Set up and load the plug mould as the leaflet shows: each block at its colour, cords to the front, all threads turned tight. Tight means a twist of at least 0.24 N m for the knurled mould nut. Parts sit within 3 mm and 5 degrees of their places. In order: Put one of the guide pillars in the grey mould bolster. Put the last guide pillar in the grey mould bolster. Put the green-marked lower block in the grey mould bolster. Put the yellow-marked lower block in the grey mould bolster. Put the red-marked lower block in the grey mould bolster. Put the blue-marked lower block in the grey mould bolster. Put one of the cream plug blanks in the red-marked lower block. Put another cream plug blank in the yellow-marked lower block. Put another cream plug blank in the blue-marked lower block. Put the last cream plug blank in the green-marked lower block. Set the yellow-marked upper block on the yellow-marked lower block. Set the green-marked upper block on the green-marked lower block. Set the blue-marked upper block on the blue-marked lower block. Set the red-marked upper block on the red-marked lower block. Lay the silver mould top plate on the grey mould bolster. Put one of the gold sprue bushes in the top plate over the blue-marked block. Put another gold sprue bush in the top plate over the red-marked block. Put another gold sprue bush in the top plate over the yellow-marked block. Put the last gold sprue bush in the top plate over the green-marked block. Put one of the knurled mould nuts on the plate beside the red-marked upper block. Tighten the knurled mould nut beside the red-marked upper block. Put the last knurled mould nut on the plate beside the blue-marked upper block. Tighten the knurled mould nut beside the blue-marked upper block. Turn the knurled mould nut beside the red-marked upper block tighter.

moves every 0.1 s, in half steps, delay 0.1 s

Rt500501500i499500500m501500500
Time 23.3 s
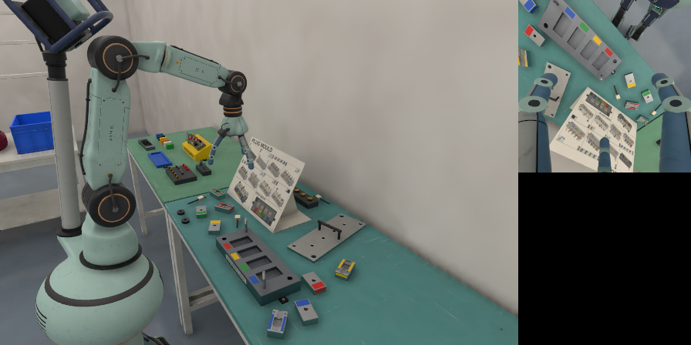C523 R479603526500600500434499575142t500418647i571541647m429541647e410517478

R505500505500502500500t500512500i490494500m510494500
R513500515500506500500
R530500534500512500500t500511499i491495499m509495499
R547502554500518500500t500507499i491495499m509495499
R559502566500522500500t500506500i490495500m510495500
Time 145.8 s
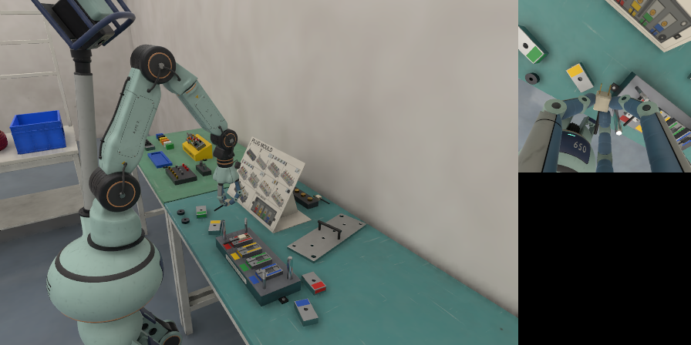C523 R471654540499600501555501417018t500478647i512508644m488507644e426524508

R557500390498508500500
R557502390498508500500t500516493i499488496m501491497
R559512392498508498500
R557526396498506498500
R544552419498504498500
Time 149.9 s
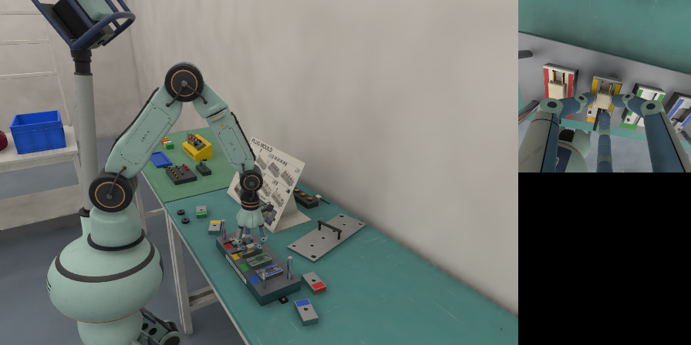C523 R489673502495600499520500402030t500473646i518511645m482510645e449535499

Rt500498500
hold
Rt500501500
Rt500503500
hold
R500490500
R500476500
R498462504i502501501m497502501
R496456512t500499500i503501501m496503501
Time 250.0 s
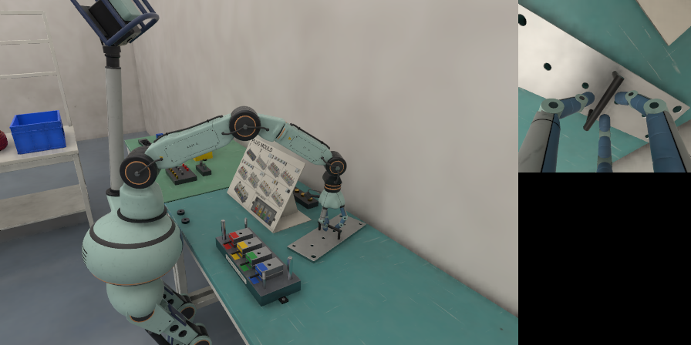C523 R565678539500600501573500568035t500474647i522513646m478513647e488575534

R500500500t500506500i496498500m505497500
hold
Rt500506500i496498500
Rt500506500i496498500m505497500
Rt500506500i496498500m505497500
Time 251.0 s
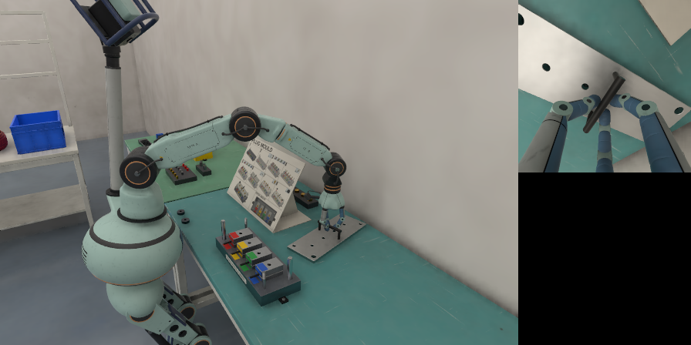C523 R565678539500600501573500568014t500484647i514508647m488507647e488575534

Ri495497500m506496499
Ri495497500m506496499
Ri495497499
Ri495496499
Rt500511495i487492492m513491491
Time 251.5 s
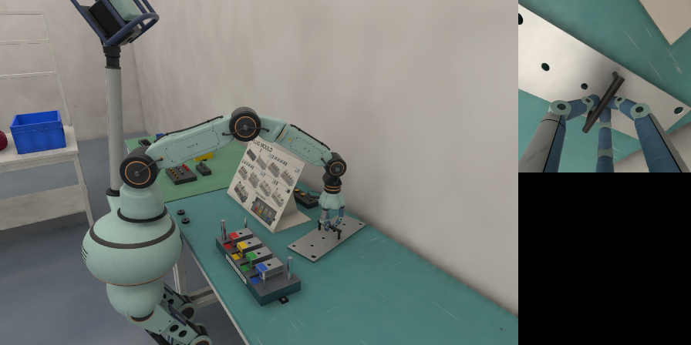C523 R565678539500600501573500568007t500483647i508505647m494505648e488576534

Rt500520489i476486481m525485480
Rt500527483i469481470m533480468
Ri470482471
Rt500525484m531482470
hold
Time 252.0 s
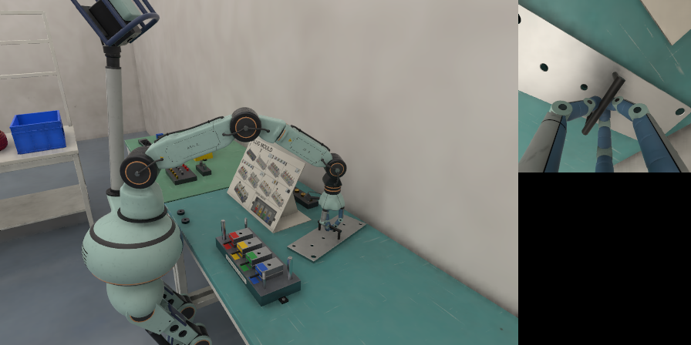C523 R565679539500600501573500568000t500487645i506502645m496502646e488576534

Ri470484473
R500490500
R500476500
R498460498500498498500
R492442490500492498500
R483432476500482500500
R467420451498464502500
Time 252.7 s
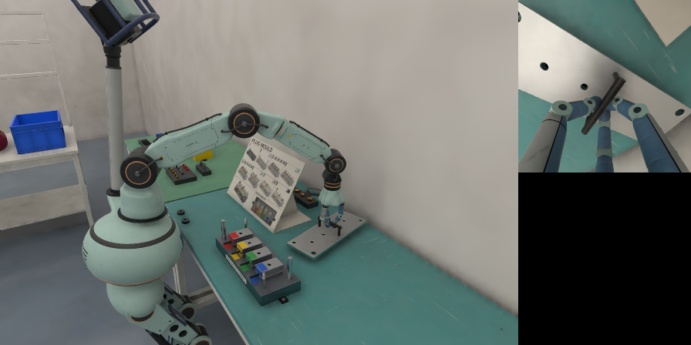C523 R565673538501600501571499570000t500487645i505502645m496502646e486571533

R452418429498446502500
R444422420498438500500
R442428418498436502500t500524485
R440430422498436502500
R436436432498440502500
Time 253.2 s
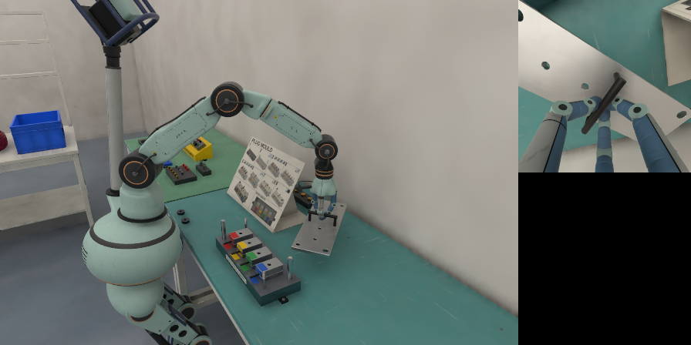C523 R552655520501600500530499595000t500487645i506502645m496502646e475551525

R417446454498444502500
R399460479498448502500
R386466489498448502500
R386470493500450502500
R400478493500458502500
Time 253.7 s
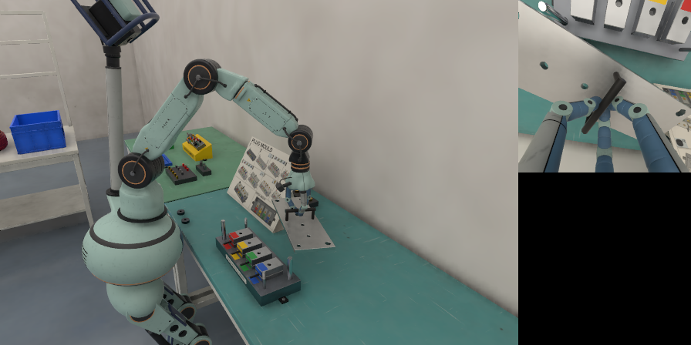C523 R529643508501600500478500597000t500487645i505502645m496502646e456533523

R422490496498466502500
R454504497498480502500
R480514499500492502500
R494510500
hold
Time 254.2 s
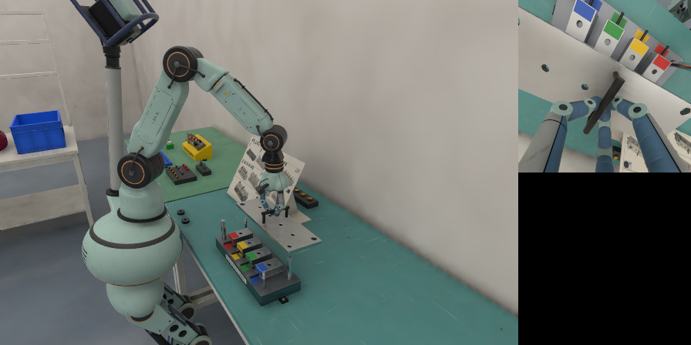C523 R511644507500600500453500588000t500487645i506502645m496502646e445526524

hold
R500492500
hold
hold
hold
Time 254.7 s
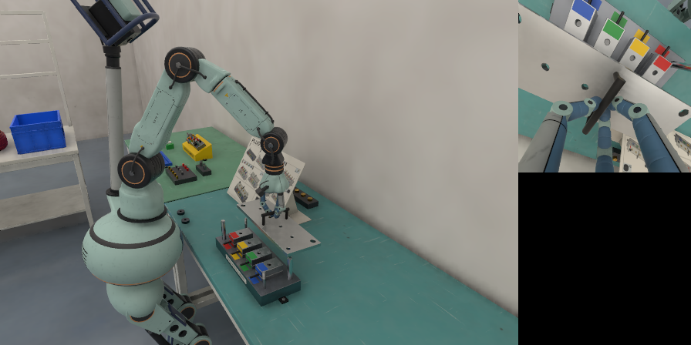C523 R511645507500600500453500588000t500487645i506502645m496502646e446527523

hold
hold
hold
R498490500
hold
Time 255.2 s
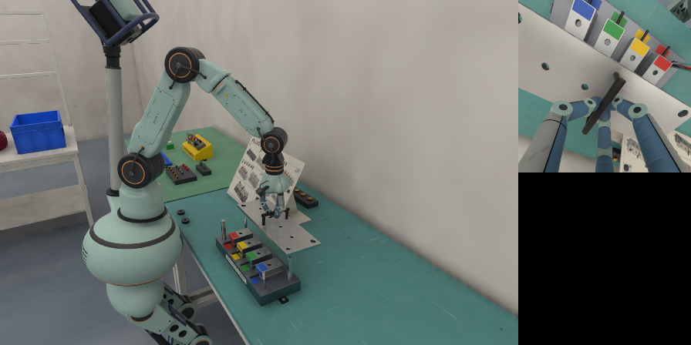C523 R511645507500600500453500588000t500487645i506502645m496502646e446527523

hold
hold
R492492496
R482492491498500498500
R463492481
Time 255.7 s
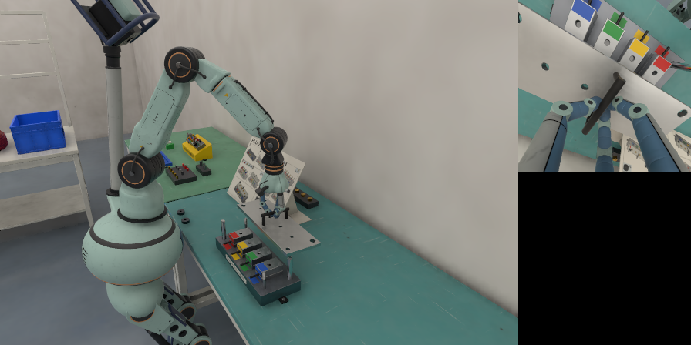C523 R511645507500600500453500588000t500487645i506502645m496502646e446526523

R449490473500500496500
R439490468500500496500
R437492468
R449498473498500498500
R465502481
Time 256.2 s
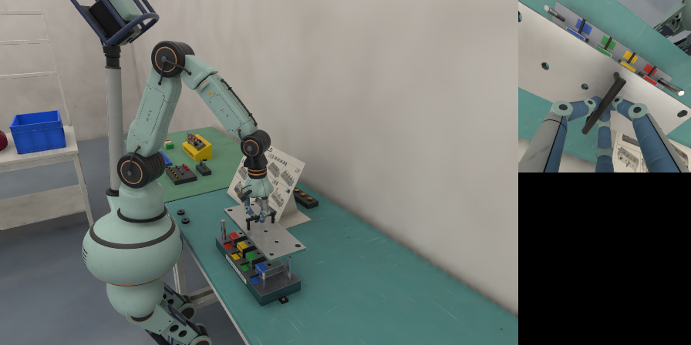C523 R497645499503600500453501588000t500487645i506502645m496502646e437522523

R482506491
R494508498
hold
R500494500500500498500
hold
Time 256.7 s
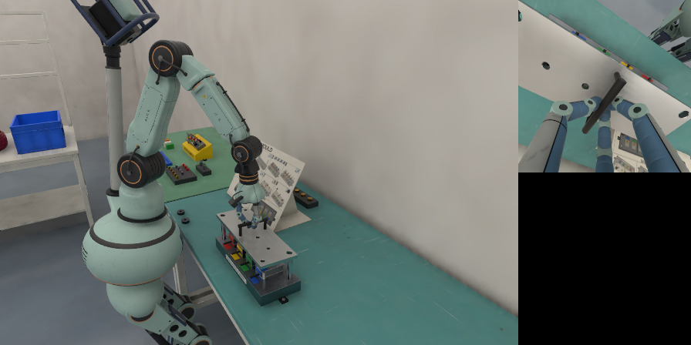C523 R493648497503600500453502588000t500488645i506502645m496502646e436522522

hold
hold
hold
R498492500500498500500
R498496500
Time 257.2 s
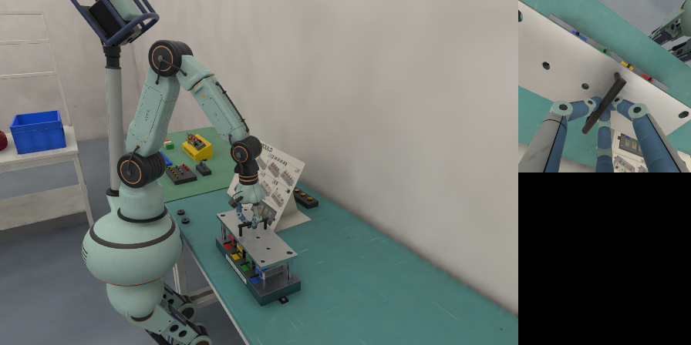C523 R493648497504600500453502588000t500488645i506502645m496502646e436522522

R500500500
R500502502
R498502502
R498504500
R498504500
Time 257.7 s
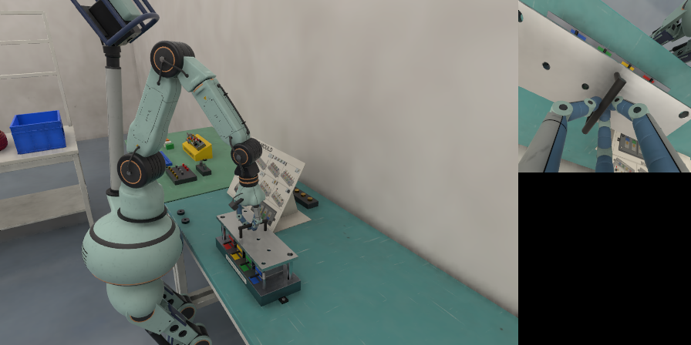C523 R493650497504600500452502588000t500488645i506502645m496502646e438522521

R500502500
R498502500
R498502500
R498502500
R500502500
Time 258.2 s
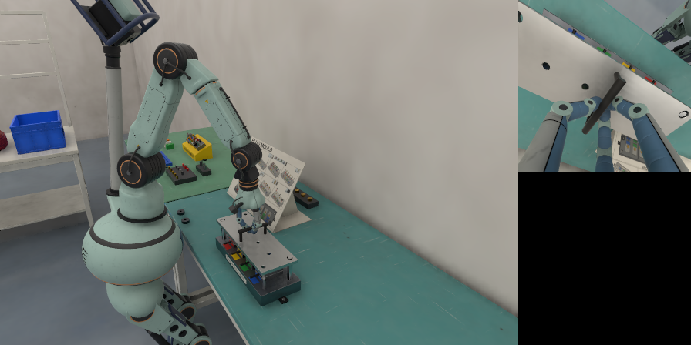C523 R492653497504600500452502588000t500488645i506502645m496502646e440523520

R500502500
R498502500
R498502500
R500502500
R500502500
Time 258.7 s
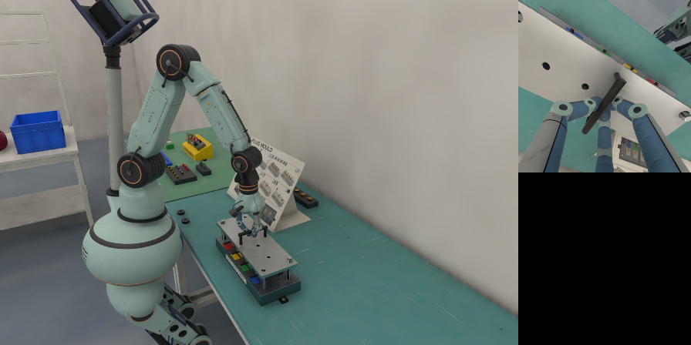C523 R492657496504600500452502588000t500488645i506502645m496502646e443525519

R498502502
R498502502
R500502500
R500502500
R498500500
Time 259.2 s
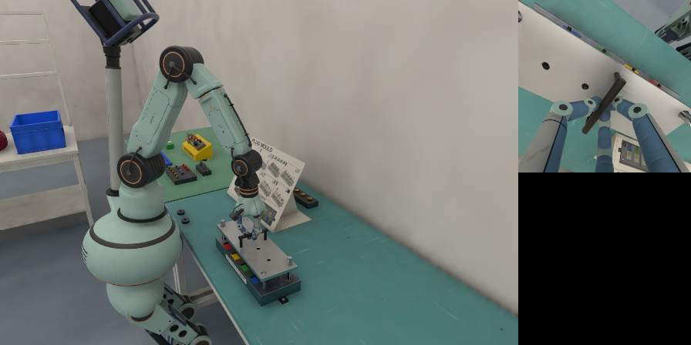C523 R492659497504600500452502588000t500488645i506502645m496502646e444526519

hold
hold
hold
R500500500t500521487i474486477m527485475
Rt500508494i489495490m511494489
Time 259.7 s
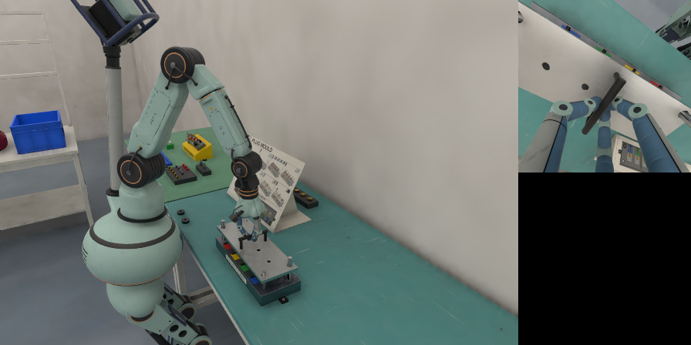C523 R492661497504600500452502588000t500488645i506502645m496502646e445526519

Rt500491501i509507500m489507500
Rt500485502i516512502m482512501
Rt500484503
Rt500491502i512507502m487507502
Rt500498501i505503501m494503501
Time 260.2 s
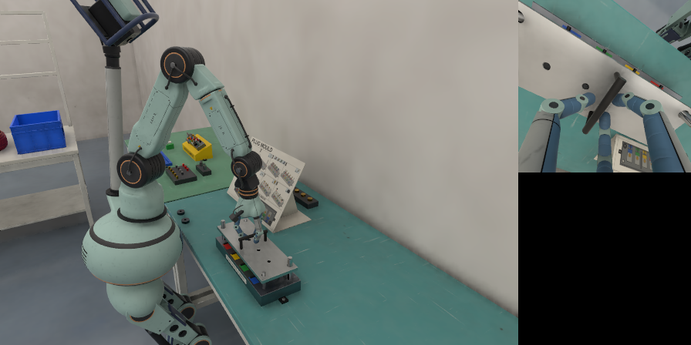C523 R492660497504600500452502588031t500474647i519511646m481511646e445526519

Rt500501500i502501500m498501501
hold
hold
R500484500
R500466500t500501500
R500450502
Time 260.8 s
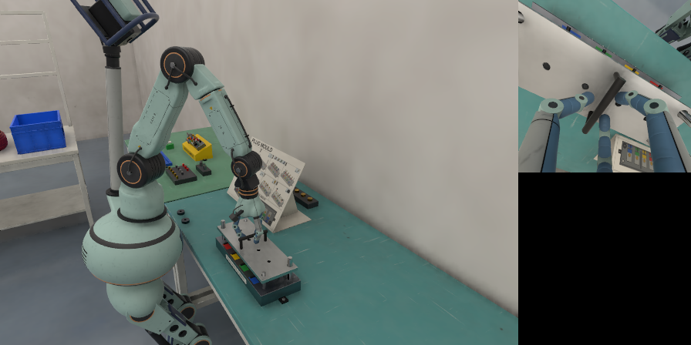C523 R492658496504600500452502588036t500474647i522513647m477513647e442525519

R506446506
R527464523
R551488545500500502500
R576506564
R592516577
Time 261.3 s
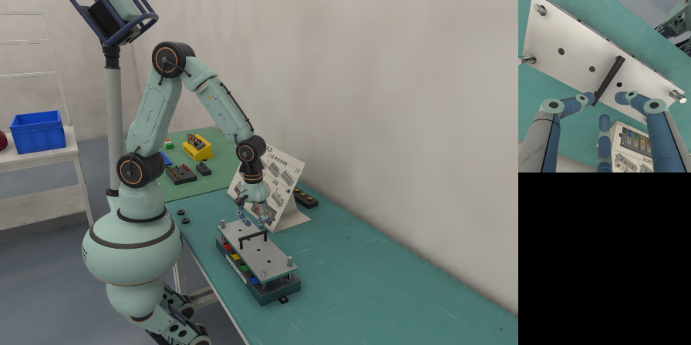C523 R498649502503600499452502588035t500475647i522513647m477513647e440523523

R596522585
R596524583502500500500
R596524583502500502500
R598524585
R596522583
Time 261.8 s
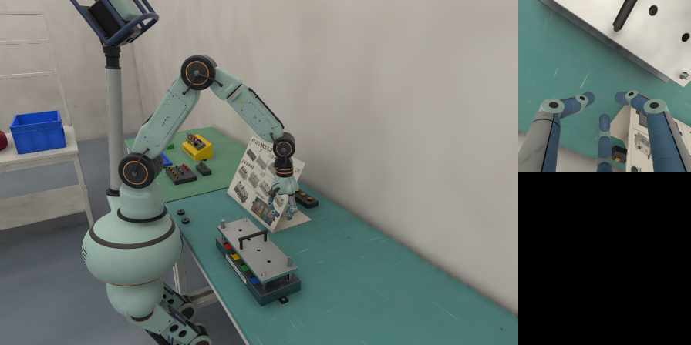C523 R524655524501600499452501588035t500475647i522513647m477513647e458534529

R596522583
R596524585502500500500
R596524585
R591522592
R577520598
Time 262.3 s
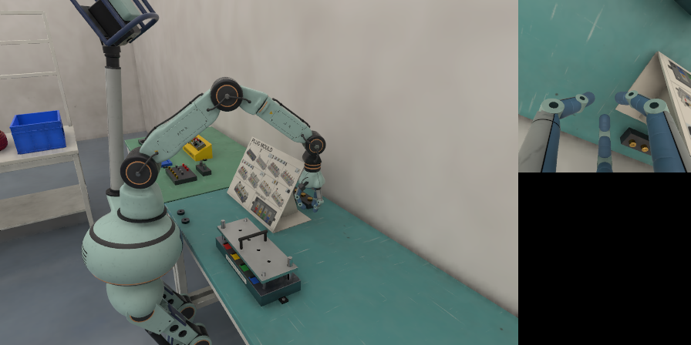C523 R550661548500600499452500588035t500475647i522513647m477513647e475554539

R549518613
R521514621502500500500
R493508624
R477506625
R471508619
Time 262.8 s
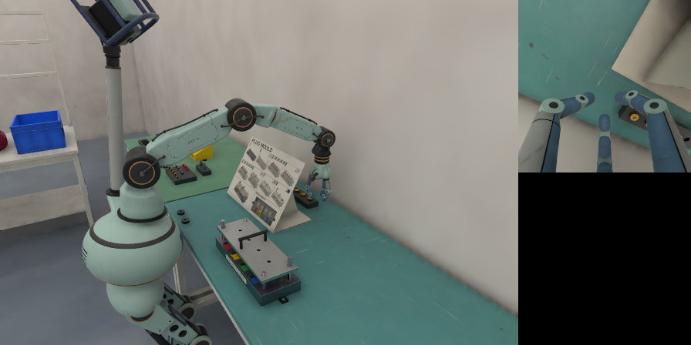C523 R560665579499600500452500588035t500475647i522513647m477513647e482573553

R473514605
R482522569
R491528534
R498518510
R500506502
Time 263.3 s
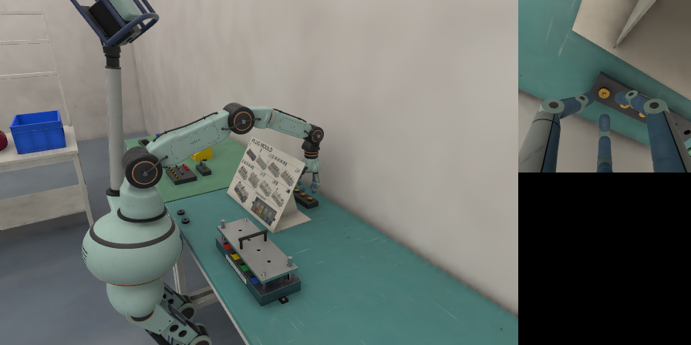C523 R554669602500600500452500588035t500475647i522513647m477513647e480579565

hold
hold
R500500500
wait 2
R500508498
R502520498498502498500
R502538498
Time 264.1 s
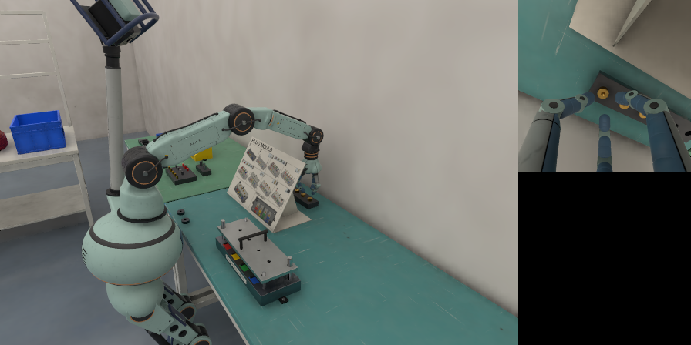C523 R554671602500600500452500588035t500475647i522513647m477513647e481580565

R502546498
R502540498
R500526498
R500512500
hold
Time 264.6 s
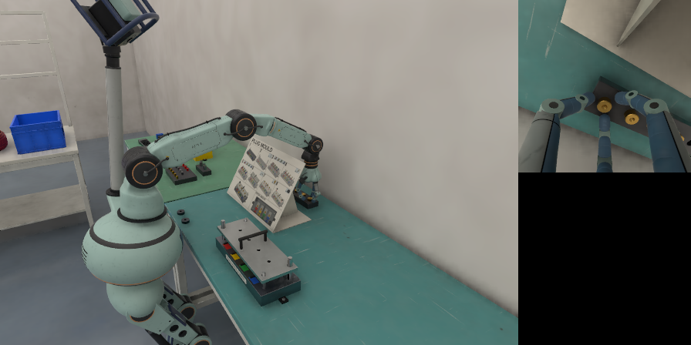C523 R554680601501600499453501588035t500475647i522513646m478513647e482585565

hold
Rt500506500i495497500m505497500
Rt500512500i490494500m510494500
Rm511494500
Rt500506500i496498500m505497500
Rt500502499
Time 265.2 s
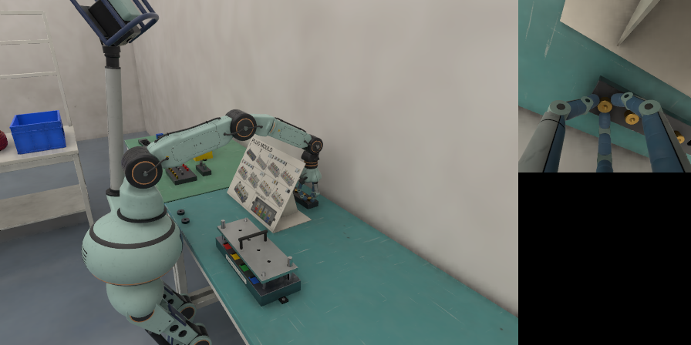C523 R555680601501600500453501588019t500484648i516509647m484509647e482585565

Rt500507497i493496496m507495496
Rt500511494i487492492m513492492
Rt500514493i483490490m517490490
R498506500i484491491
hold
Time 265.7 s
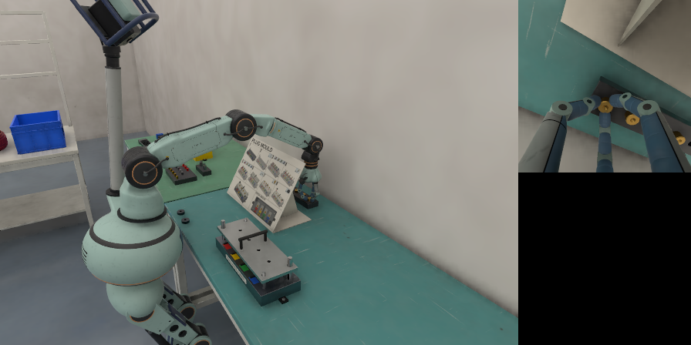C523 R555680601501600499453501588016t500485646i515508646m486509646e482585565

hold
R498488500
R498470498
R502452494
R504448482
R511456448
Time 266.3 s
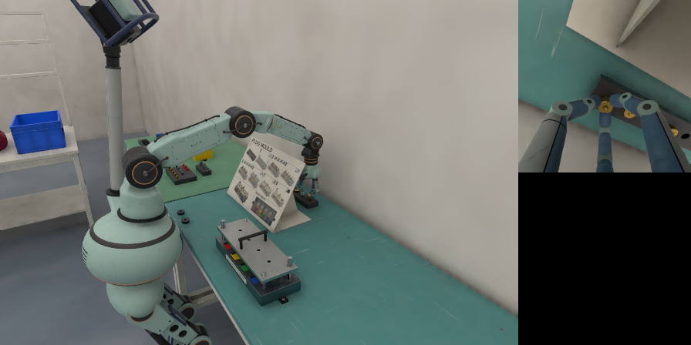C523 R555673600501600499453501588016t500485646i515508646m486509646e481579564

R520470413
R523480387
R519484373500500502500i484493492m516490491
R504484370
R488484370
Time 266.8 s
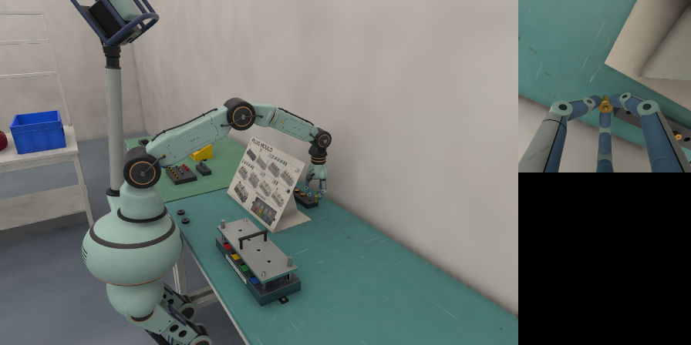C523 R559667577500600500453500588016t500485646i515508646m486509646e482571552

R467484375
R447484383
R437484388
R431484390
R429484390
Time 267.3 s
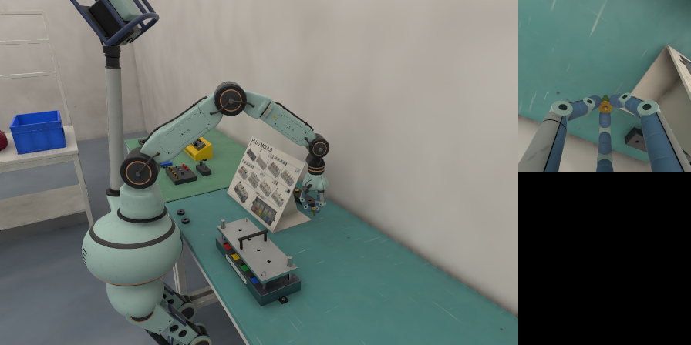C523 R549662543501600500453500588016t500486646i515508646m486509646e475553536

R429484390
R429486390
R431486392
R431486390500500502500
R431486390
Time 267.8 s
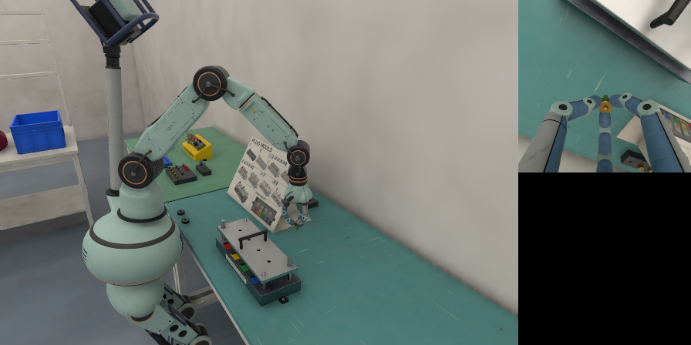C523 R530658512501600500453500588016t500486646i515508646m486509646e464539523

R431484390
R431486392
R433492396498500504500
R439500406
R462512435
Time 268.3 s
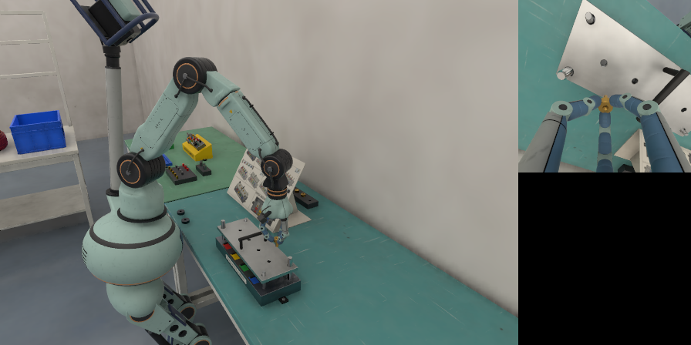C523 R511655482500600501453499588016t500486646i515508646m486509646e454533511

R481522467
R494518488
hold
hold
Ri483493492m515489491
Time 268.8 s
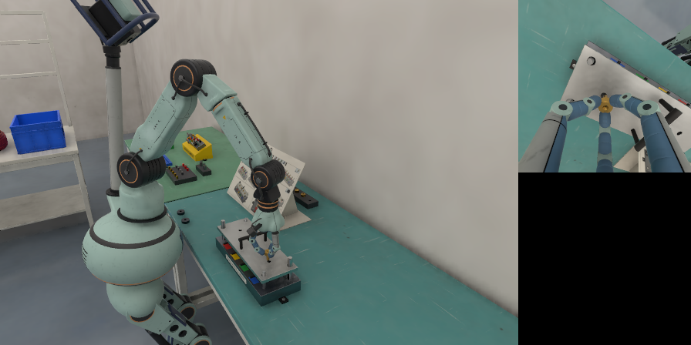C523 R505658473499600500453499588016t500486646i515508646m486509646e454534506

hold
hold
hold
hold
hold
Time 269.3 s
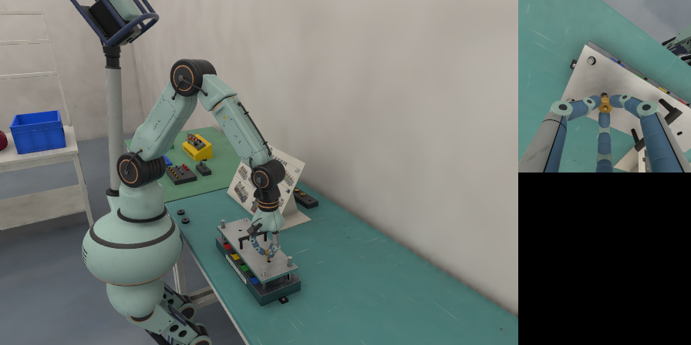C523 R505658473499600500453499588016t500486646i514509646m485508646e454534507

hold
R502502500500500498500i484492491m517491491
R504504500500500496500
R502504498
R500506498
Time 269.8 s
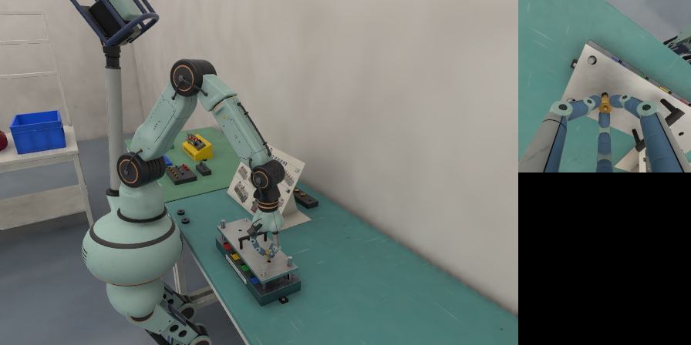C523 R505659473500600500453500588016t500486646i514509646m485508646e454534506

R500510500
R500510502
R500510500
R500510500
R500510500
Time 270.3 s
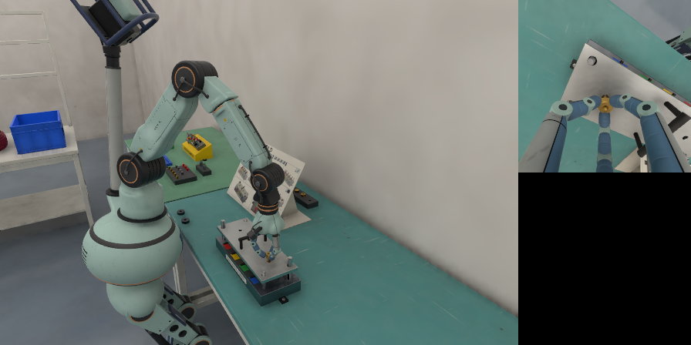C523 R505661473501600500453500588016t500486646i514509646m485508646e456535506

R500508500
R500508500
R500510500
R500510500
R500510500
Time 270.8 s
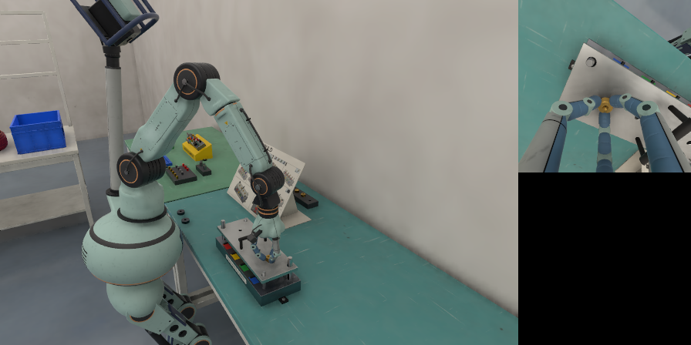C523 R505664473501600500453500588016t500486646i514509646m485508646e457536505

hold
R500500500
hold
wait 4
Rt500510496i487493493m514493493
Rt500504499i495497498m506497498
